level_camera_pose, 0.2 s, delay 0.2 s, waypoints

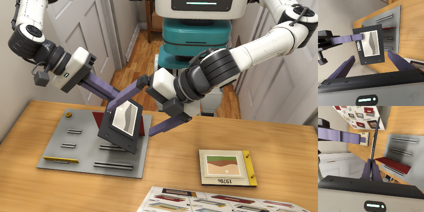R -128 462 423, 69 72 -5, -72 70 6, 6. L -74 451 342, -72 69 6, 69 72 -6, 128. Base. Camera 686, -1 76 65, 100 2 0
R468616356569572495428570506006 L482613335428569506569572494128 B500500500

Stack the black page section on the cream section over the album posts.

R468615356569572495428569506000 L477618336
